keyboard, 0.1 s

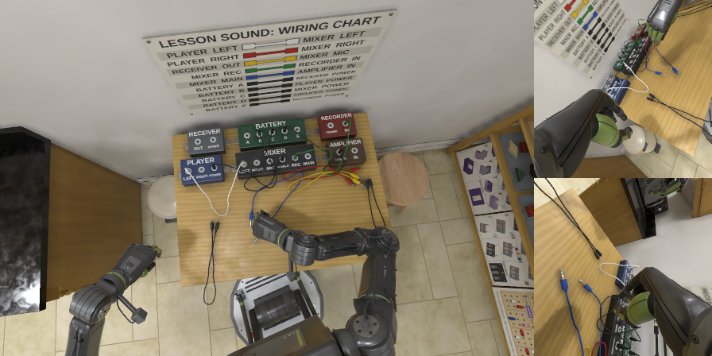R -8 975 69, 1 87 49, -100 -4 9, 5, tips 15 32 124, 16 61 125, 7 44 74, -10 40 66, -22 39 60. L -330 890 -52, -1 100 -1, -46 -1 -89, 6, tips 15 -32 124, 15 -62 125, 7 -44 74, -10 -41 66, -21 -39 60. Base. Camera 1965, 0 98 21, 100 0 0

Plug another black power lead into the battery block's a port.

R> a25 f10 s4 i3 q1
